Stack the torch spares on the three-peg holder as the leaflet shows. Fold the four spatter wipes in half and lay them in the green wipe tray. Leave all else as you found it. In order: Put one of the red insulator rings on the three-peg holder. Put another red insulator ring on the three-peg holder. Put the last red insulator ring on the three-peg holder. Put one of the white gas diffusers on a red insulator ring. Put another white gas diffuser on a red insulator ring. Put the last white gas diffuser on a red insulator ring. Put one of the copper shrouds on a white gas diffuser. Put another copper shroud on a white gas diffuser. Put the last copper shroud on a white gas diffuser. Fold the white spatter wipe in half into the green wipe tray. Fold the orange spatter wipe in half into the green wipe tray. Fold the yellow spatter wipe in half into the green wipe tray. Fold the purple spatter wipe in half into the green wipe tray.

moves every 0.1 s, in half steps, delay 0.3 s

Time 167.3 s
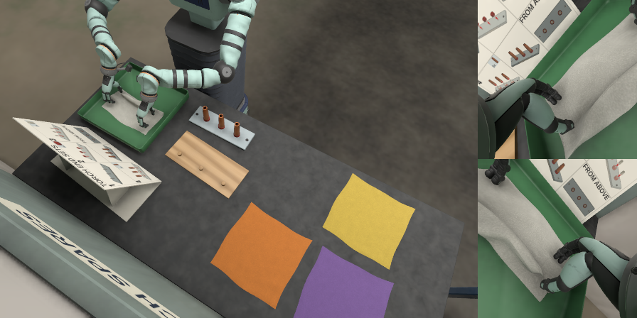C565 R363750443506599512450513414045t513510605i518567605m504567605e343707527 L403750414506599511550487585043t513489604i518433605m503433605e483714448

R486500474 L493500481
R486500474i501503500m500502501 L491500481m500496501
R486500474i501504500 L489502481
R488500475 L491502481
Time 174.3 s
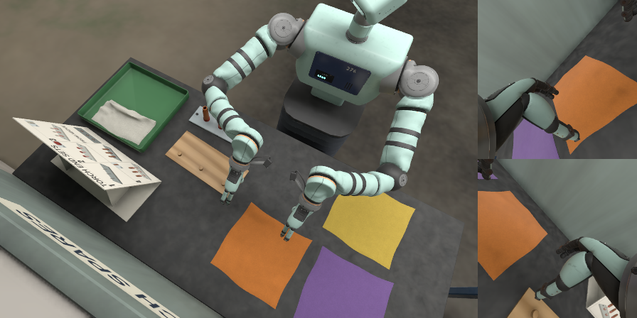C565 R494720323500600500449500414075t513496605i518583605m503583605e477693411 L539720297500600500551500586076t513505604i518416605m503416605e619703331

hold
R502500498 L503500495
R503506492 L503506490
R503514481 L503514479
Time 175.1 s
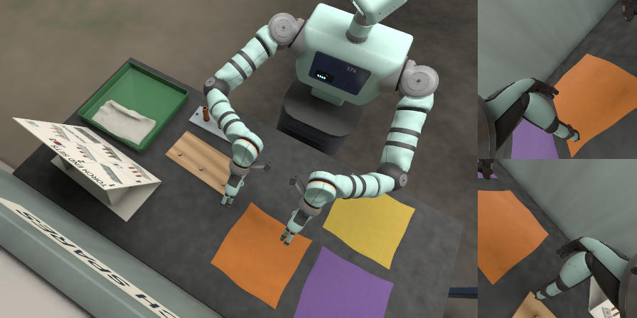C565 R494723320500600500449500414075t513496605i518583605m503583605e478694409 L539723293500600500551500586076t513505604i518416605m503416605e620703331

R508534454 L505534451498504502500
R506534455498502502500 L505536451
R506534455498504502500 L503534451498502500500
R506534455 L503534451498502500500
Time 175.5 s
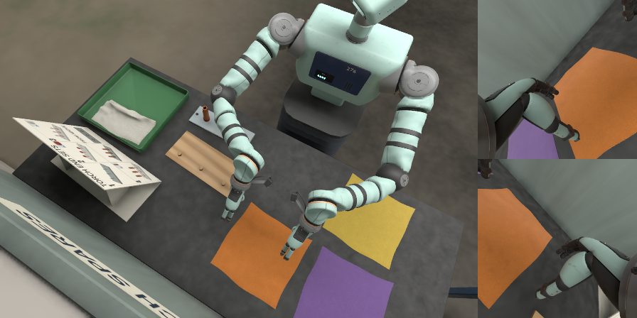C565 R495731310500600500447500415075t513496605i518583605m503583605e485696403 L540730282499600500553501585076t513505604i518416605m503416605e620703331

R504536457496502501500 L503536453498502500500
R503540465 L503540461498502502500
R501544476 L502544471
R500542486 L500542486
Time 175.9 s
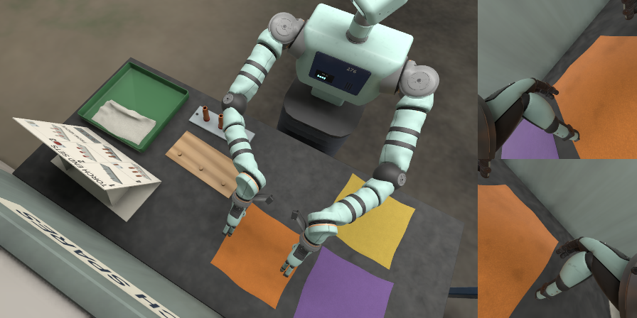C565 R496739299499600500445499416075t513496605i518583605m503583605e494695395 L541739270500600499555501584076t513505604i518416605m503416605e617701331

R501536496 L499536496498500500500
R500524502 L500526502
R501514504 L503514504
hold
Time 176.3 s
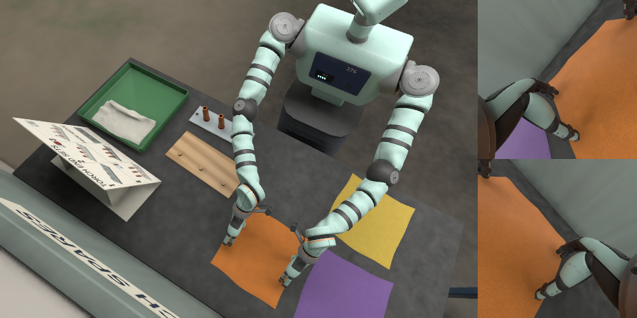C565 R496748294499600499445498417075t513496605i518583605m503583605e504696389 L541748264499600499555501583076t513505604i518416605m503416605e611699332

L503502506
L501502504
hold
Rt500499499 Lm500501501
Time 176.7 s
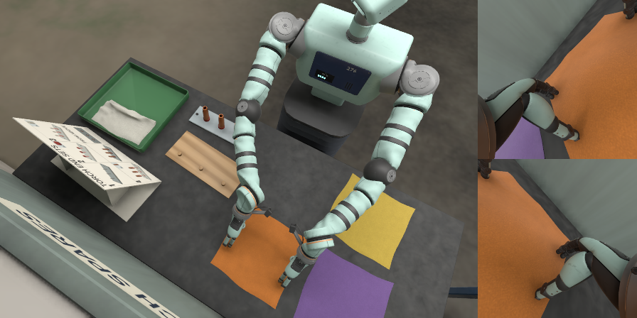C565 R496752294499600498445498417075t513496605i518583605m503583605e506696388 L541752264499600499555502583075t513504605i518416605m503416605e609699333

hold
Rt500499499 Lm501501501
hold
Rt500499500 Lt501500500
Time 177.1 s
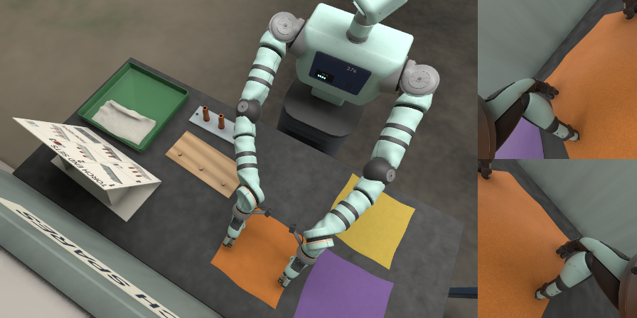C565 R496752294499600498445498417075t513496605i518583605m503583605e506696388 L541752264499600499555502583075t512504604i518416605m503417605e608699333

hold
Lt501500500
R501500504 Lm501500500
L503504504
R500502502 Lt501500500
hold
R501502504
Rm500500501 L501504504
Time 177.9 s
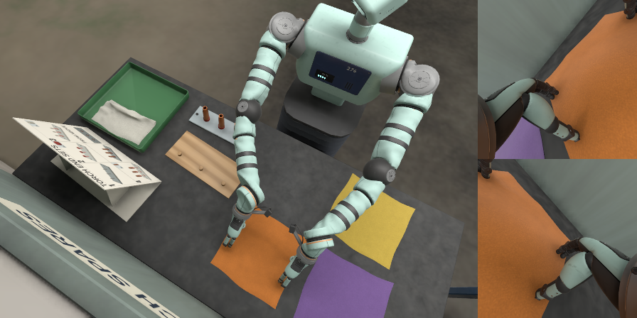C565 R496752294499600498445498417075t513496604i518583605m503583605e506696388 L541752264499600498555502583075t513505604i518416605m504417605e608699333

hold
hold
Rt500506500i500494500m500495500 Lt500494500i500505500m500505500
hold
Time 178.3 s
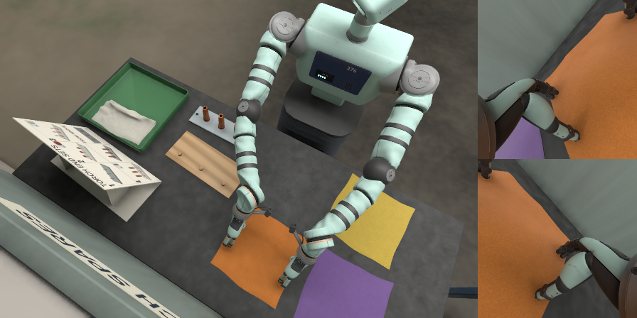C565 R496752294499600498445498417075t513496604i518583605m503583605e507696388 L541752264499600498555502583075t513505604i518416605m504417605e608699333

Ri500494500 Li500505500
Ri500494500m500495500 Li500505500m500506500
Rt500502500i500493500m500495500 Lt500498500i500505500
Ri500494500m500495500 Li500505500m500506500
Ri500494500m500495500 Li500505500
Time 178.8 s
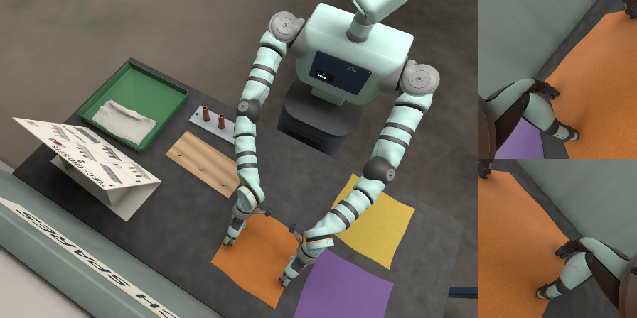C565 R496752294499600498445498417069t513498604i518577605m503581605e507696388 L541752264499600498555502583071t512503604i518421605m503418605e608699334

Ri500494500m500495500 Li500505500m500506501
Ri500494500m500495500 Li500505500
Ri500495500m500495500 L503504504i500505500
Ri500495500m500494500 Li500505500m500505500
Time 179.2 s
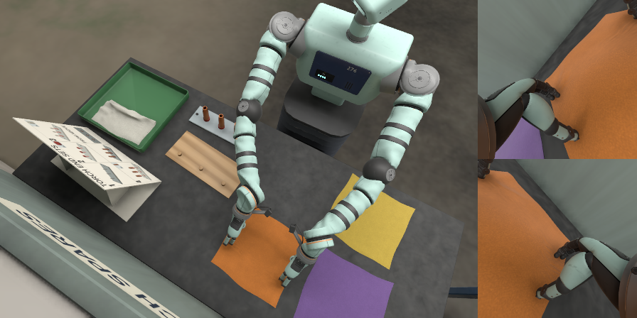C565 R496752294499600498445498417066t513497604i518570605m503580605e507696388 L541752264499600498555502583069t512504604i518425605m503420605e608699334

Ri500495500 Li500505500m500501500
Rm500495500 Li500505500
Ri500495500m500495500 Li500505500
Rm500495500
Ri500495500m500495500 Li500505500
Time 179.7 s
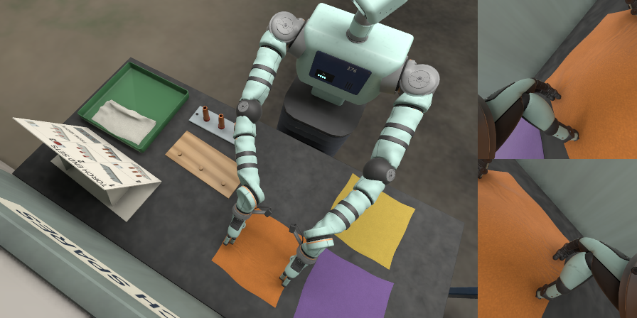C565 R496752294499600498445498417060t513497604i518564605m503576605e507696388 L541752264499600498556502583065t512504604i518431605m503420605e608699333

Ri500495500m500495501
Ri500494500m500495501
Rm500495500 Lt501488501i499505499m500503500
Ri500493500m500495500 Lt501477501i499512498m500507500
Ri500493500m500495500 Lt502467498i499519496m500511499
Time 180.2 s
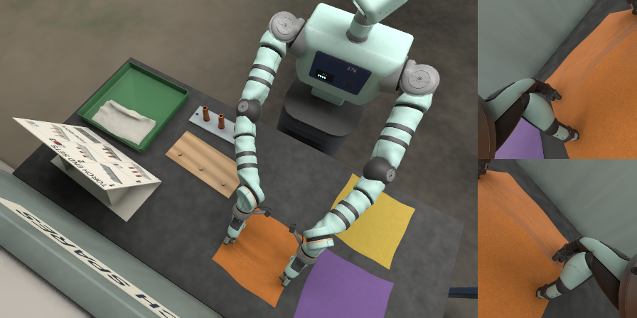C565 R496752294499600498445498417056t513498604i518562606m503571605e507696388 L541752264499600498556502583065t512504604i518432605m503420605e608699333

Ri500497500m500495500 Lt502467498
Ri500497499m500495500 Lt502469496i500511497m500510499
Rm500495500 Lt502472494i500509498m500510499
Rm500495500 Lt502475493i500510498m500511499
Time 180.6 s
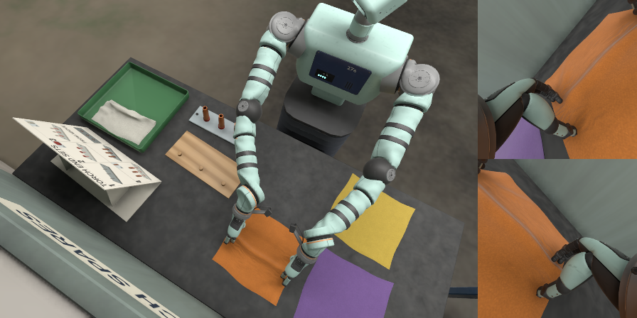C565 R496752294499600497445497417051t513499604i518560607m503566605e507696388 L541752265499600499556502583045t512495605i517446603m503427605e608699333

Rm500494500 Lt500505501i501491504m500500501
Li501493505
R503504506m500494500 Lt500502501i500495502m500500501
Rt500512501i499493498m500496499 Lt501489497i500506498m500504500
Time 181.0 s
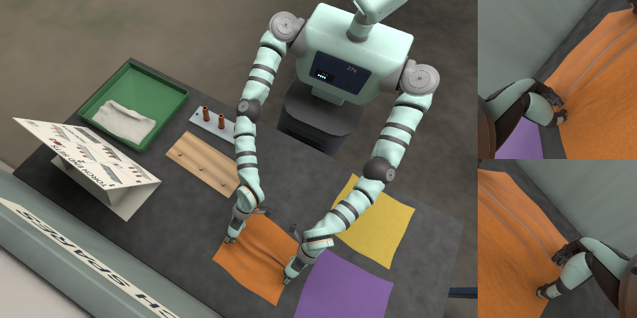C565 R496752294499600498445497417049t513499604i518559606m503561605e507696388 L541753264499600499555502583009t514469601i517456601m503437603e608699334

Rt501523500i499487496m500493498 Lt502478492i499512495m500508499
Rt502532497i499482494m500489496 Lm500509498
hold
Rt502529495i500490496m500492498 Lt502485494i500511496m500508499
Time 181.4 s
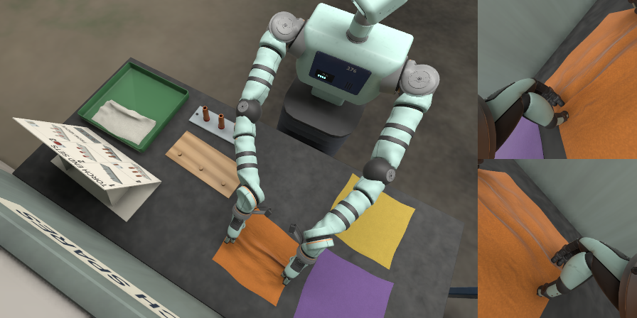C565 R496752294498600498445497417044t513501604i518554605m503560606e506696388 L541753264499600498556502583012t514469602i518453603m503437604e608699333

Rt502523494i499490498m501491499 Li500512495
Rt502517494i499491498m501490499 Lt502484493m501506499
Rt502515495i499490498m500492499 Lt501483492i498514494m501507498
Rt502518493i500488496m500493499
